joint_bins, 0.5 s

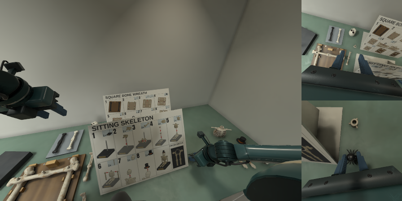R joints 31 85 -74 130 -147 44 50, 336 -315 23, 42 11 -90, 30 -95 2, 30. L joints 84 56 -56 123 -104 104 60, 451 233 345, 49 1 -87, 1 -100 0, 43. Torso joints 492. Base. Camera 116 -22 570, 81 -21 -55, -25 -97 0

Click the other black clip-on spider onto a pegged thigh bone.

147 164 150 157 165 150 151 0 128 128 128 128 128 128 128 100 128 128 128 128
